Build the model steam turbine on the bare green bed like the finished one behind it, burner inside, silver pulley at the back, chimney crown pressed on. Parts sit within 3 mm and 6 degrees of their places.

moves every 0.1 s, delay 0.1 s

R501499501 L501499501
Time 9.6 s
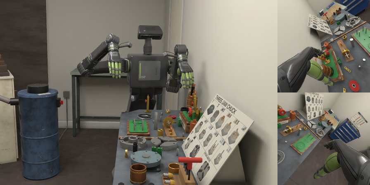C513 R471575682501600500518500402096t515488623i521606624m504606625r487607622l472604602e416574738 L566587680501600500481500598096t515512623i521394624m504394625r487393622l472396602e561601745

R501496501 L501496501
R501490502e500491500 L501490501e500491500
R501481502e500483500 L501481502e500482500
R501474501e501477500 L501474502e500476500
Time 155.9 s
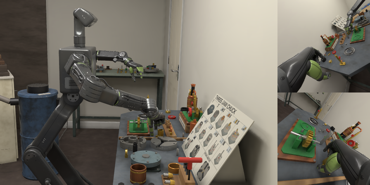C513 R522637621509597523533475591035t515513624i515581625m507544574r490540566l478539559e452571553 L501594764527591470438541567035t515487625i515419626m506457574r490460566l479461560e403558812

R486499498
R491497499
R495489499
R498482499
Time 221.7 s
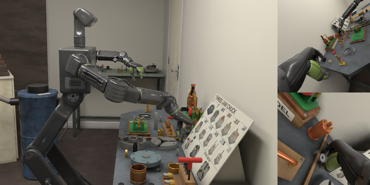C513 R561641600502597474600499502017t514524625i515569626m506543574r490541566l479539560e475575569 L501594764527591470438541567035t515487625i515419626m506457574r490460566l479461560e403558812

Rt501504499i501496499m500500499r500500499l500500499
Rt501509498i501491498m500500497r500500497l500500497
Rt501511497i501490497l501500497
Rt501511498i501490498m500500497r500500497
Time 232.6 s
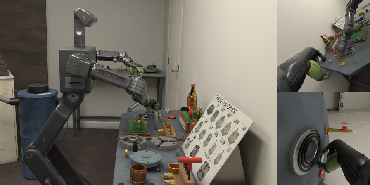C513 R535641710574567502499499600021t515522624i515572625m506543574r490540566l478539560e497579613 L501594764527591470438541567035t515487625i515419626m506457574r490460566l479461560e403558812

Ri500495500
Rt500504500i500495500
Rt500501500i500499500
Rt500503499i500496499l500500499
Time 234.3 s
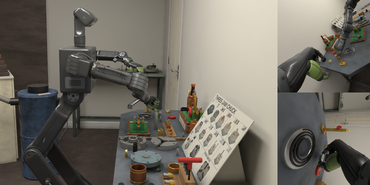C513 R534635708572570501498500600015t515525624i515567625m506544565r490541557l478541552e499572611 L501594764527591470438541567035t515487625i515419626m506457574r490460566l479461560e403558812

R492475459501500524500e495436475 Le500501500
R492480462501500523500e493428490
R494486474500500516500m500501500r499501499l500501499e493439504
R498489485500500509500e494454511
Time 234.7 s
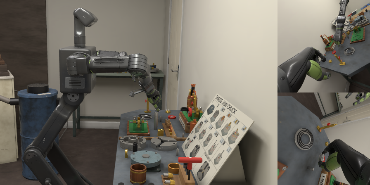C513 R530626691546589502497499600015t515525624i515567625m506545563r490542557l478541552e497546601 L501594763527591470438540567035t515487625i515419626m506457574r490460566l479461560e403558812

R495497490500499508500e495460522
R494496491500499507500
R500493491500502504500
R502494496501503503500e500510486
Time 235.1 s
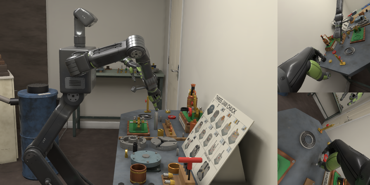C513 R528624687535594502496499600016t515525624i515567625m506545563r490542556l478542551e495527609 L501594764527591470438541567035t515487625i515419626m506457574r490460566l479461560e402558812

R499495490500501506500e502553446
R497495480499499508500e497555444
R498494480500499506500e494531468
R496492483500499509500e494519480
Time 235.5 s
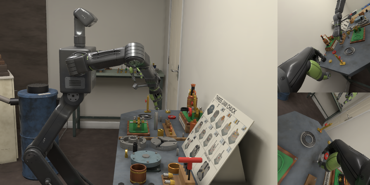C513 R529621682527596501498499600016t515525624i515567625m506545563r490542556l478542551e494540594 L501594764527591470438541567035t515487625i515419626m506457574r490460566l479461560e403558812

R494486472500500518500e489518474
R492480458500500525500e487517473
R491478452501499528500e487513477
R492478451501499528500e491509485
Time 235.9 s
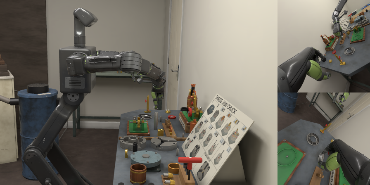C513 R527616670504600500498500600016t515525624i515567625m506545563r490542556l478542551e490547584 L501594764527591470438541567035t515487625i515419626m506457574r490460566l479461560e402558812

R492479451500499528500e494506491
R492480452500500528500e498505496
R492483452499500529500e499506499
R492492453499499528500e502515502
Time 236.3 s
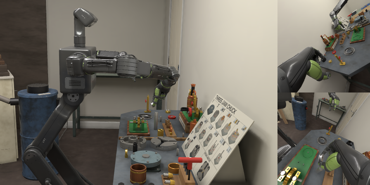C513 R522607649464593501497498600016t515525624i515567625m506545563r490542556l478542551e486550578 L501594764527591470438540567035t515487625i515419626m506457574r490460566l479461560e403558812

R493513458499499525500e504527506
R494530467499500519500e507529509
R496540482498500510500e507524511
R498540494e506519511
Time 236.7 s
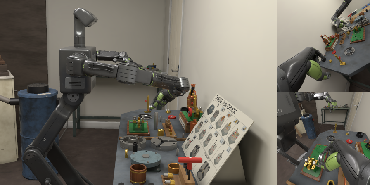C513 R519611632434575500497498600016t515525624i515567625m506545563r490542556l478542551e488559580 L501594764527591470438541567035t515487625i515419626m506457574r490460566l479461560e402558812

R499535499499499501500
R499527499
R499517499
R499510499
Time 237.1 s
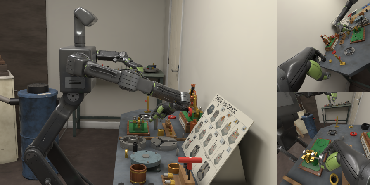C513 R519625630431572499497499600015t515526624i515566625m506545563r490542556l478542551e489567584 L501594764527591470438541567035t515487625i515419626m506457574r490460566l479461560e402558812

R499504499
R499501499500500499500
hold
hold
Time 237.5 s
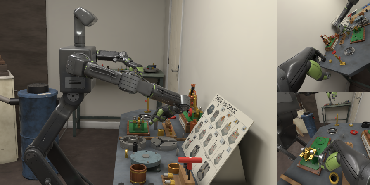C513 R519629630431573498497499600015t515526624i515566625m506545563r490542556l478542551e490569585 L501594764527591470438541567035t515487625i515419626m506457574r490460566l479461560e402558812

hold
R497498500
R494498501500499501500
R493499500
R494499499
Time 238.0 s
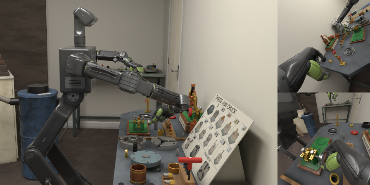C513 R518628631431573498496499600015t515526624i515566625m506545563r490542556l478542551e489569584 L501594764527591470438541567035t515487625i515419626m506457574r490460566l479461560e402558812

R495499499
R495499499
hold
hold
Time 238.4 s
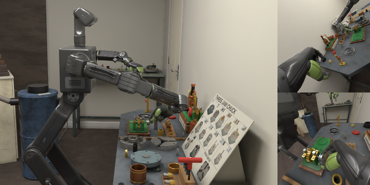C513 R516628630431572498496499600015t515526624i515566625m506545563r490542556l478542551e488568582 L501594764527591470438541567035t515487625i515419626m506457574r490460566l479461560e402558812

hold
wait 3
R499499500
R499500500
hold
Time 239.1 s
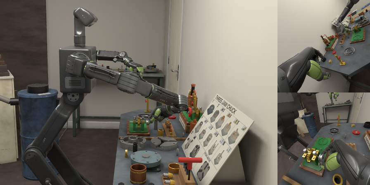C513 R516628630431572498496499600015t515526624i515566625m506545563r490542556l478542551e488568582 L501594764527591470438541567035t515487625i515419626m506457574r490460566l479461560e402558812

hold
hold
R497499500500500501500
R495499500500499503500
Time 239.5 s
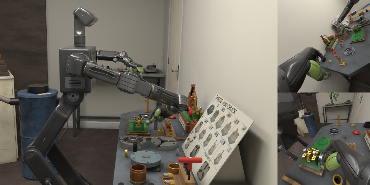C513 R516629631431572498496499600015t515526624i515566625m506545563r490542556l478542551e488569582 L501594764527591470438541567035t515487625i515419626m506457574r490460566l479461560e402558812

R494500500500499504500
R494500500500499503500
R495499499500499502500
R496499499500500502500
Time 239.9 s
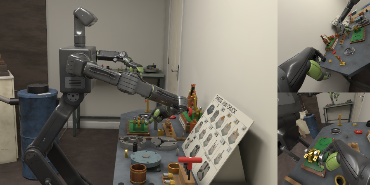C513 R514629631428569497495499600015t515525624i515566625m506545563r490542556l478542551e488569583 L501594764527591470438541567035t515487625i515419626m506457574r490460566l479461560e402558812

hold
hold
hold
R498499500
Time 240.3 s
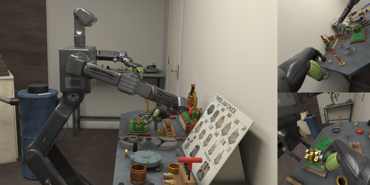C513 R513629630427568496495499600015t515526624i515566625m506545563r490542556l478542551e488570583 L501594764527591470438541567035t515487625i515419626m506457574r490460566l479461560e402558812

hold
hold
Rt500507498i501493498
Rt500502500i500498500
Rt500499500i500501500
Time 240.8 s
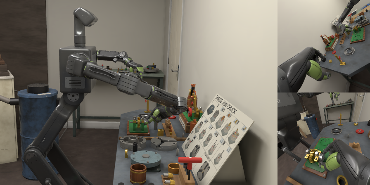C513 R513629631427568496495499600015t515525624i515566625m506545563r490542556l478542551e488570583 L501594764527591470438541567035t515487625i515419626m506457574r490460566l479461560e402558812

R500498499t500497500i500504500
R504493499t500496500i500505500
R508487500t500494500i500508500m500499505r500500503l500498503
R510485500t500496500i500506500m500498507r500499504l501497505e507492508
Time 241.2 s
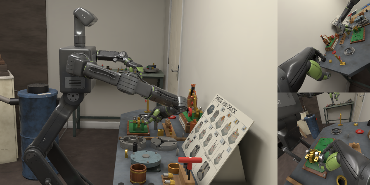C513 R513628631427568497495499600020t515522624i515569625m506545563r490542556l478542551e488569583 L501594764527591470438541567035t515487625i515419626m506457574r490460566l479461560e402558812

R509487499i500503500m500498507r500498507l501497505
R507490499m500500506r500500504l501499505
R504493499m500500505r500500504
R501496499r500500502l500500503
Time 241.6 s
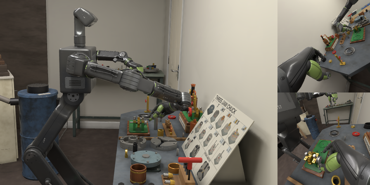C513 R518622631427568496495499600026t515518624i515575625m506543571r490541562l478539556e491567586 L501594764527591470438541567035t515487625i515419626m506457574r490460566l479461560e402558812

Rr500500502
Rr500500502
R499499499
Rr500499501
Rr500499501
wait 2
R500491499
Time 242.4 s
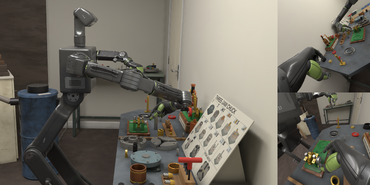C513 R518621631427568496495499600026t515518624i515575625m506543574r490540566l478539559e491567586 L501594764527591470438541567035t515487625i515419626m506457574r490460566l479461560e402558812

R502483499
R505480500
R507482500
R506486500
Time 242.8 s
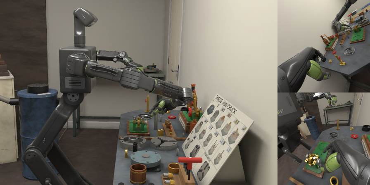C513 R519616631427568496495499600026t515518624i515575625m506543574r490540566l478539559e491564586 L501594764527591470438541567035t515487625i515419626m506457574r490460566l479461560e402558812

R504491499
R501495499
hold
hold
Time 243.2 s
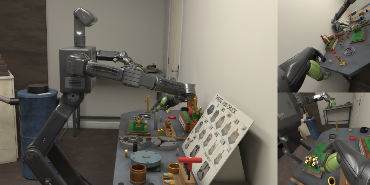C513 R522612631427568496495499600026t515518624i515575625m506543574r490540566l478539559e492563588 L501594764527591470438541567035t515487625i515419626m506457574r490460566l479461560e402558812

hold
Ri500502500m500500501
Rt500493501i501509501m499501509
Rt500482501i503519501m498513534
Rt501475500i505526499m499544548
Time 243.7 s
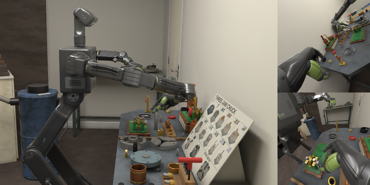C513 R522612631427568496495499600032t514515625i515580626m506543579r490540566l478539559e492563588 L501594764527591470438541567035t515487625i515419626m506457574r490460566l479461560e402558812

Rt501478499i506518499m499554541
Rt501485497i506511498m502546518
Rt500493498i504505499m502527502
Rm501513499
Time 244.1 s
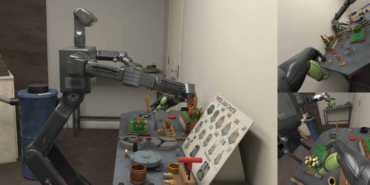C513 R522612631427568496495499600095t516489623i522603625m506597626r490540566l478539559e492563588 L501594764527591470438541567035t515487625i515419626m506457574r490460566l479461560e402558812

hold
hold
R500488501500500499500t500511502i500488501m500488500
R502479505500501498500m500488500e501486499
